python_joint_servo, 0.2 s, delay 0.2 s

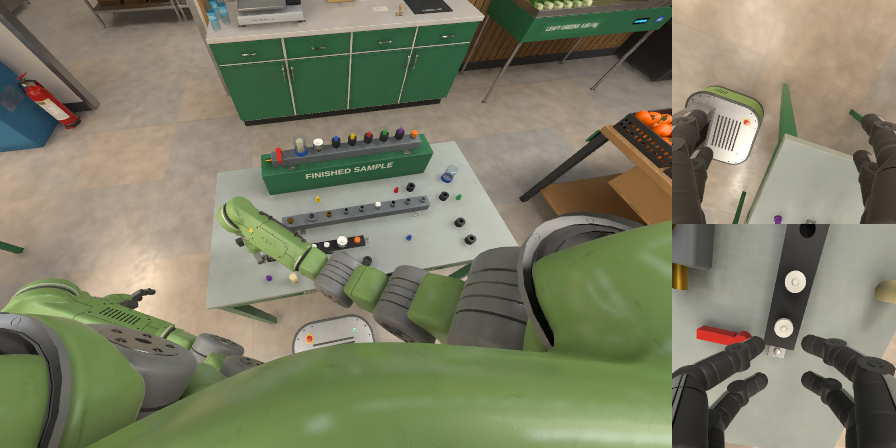R joints -48 24 15 58 138 121 -9, 425 185 897, 0 0 -100, -97 -26 0, 31, tips 18 -24 146, 18 23 147, -18 23 147, -18 -23 147. L joints 61 -28 61 81 118 151 -103, 248 492 968, 0 0 -100, 94 33 0, 126, tips 18 74 147, 18 -74 147, -18 -74 147, -18 74 147. Torso joints 814. Base. Head -10 62. Camera 96 -9 1642, 46 -9 -88, -18 -98 0
right.servo_j([-0.836, 0.426, 0.270, 1.020, 2.412, 2.119, -0.152])
right.gripper.move(0.031)
right.move_thumb(0.018, -0.024, 0.146)
right.move_index(0.018, 0.023, 0.147)
right.move_middle(-0.018, 0.023, 0.147)
right.move_ring(-0.018, -0.023, 0.147)
left.servo_j([1.057, -0.488, 1.059, 1.417, 2.057, 2.629, -1.802])
left.gripper.move(0.126)
left.move_thumb(0.018, 0.074, 0.147)
left.move_index(0.018, -0.074, 0.147)
left.move_middle(-0.018, -0.074, 0.147)
left.move_ring(-0.018, 0.074, 0.147)
torso.move(0.814)
base.move(0.000, 0.000, 0.000)
head.move(-0.179, 1.080)

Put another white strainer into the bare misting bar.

right.servo_j([-0.834, 0.429, 0.252, 1.013, 2.431, 2.086, -0.134])
right.move_middle(-0.018, 0.024, 0.147)
right.move_ring(-0.018, -0.024, 0.146)
head.move(-0.181, 1.078)
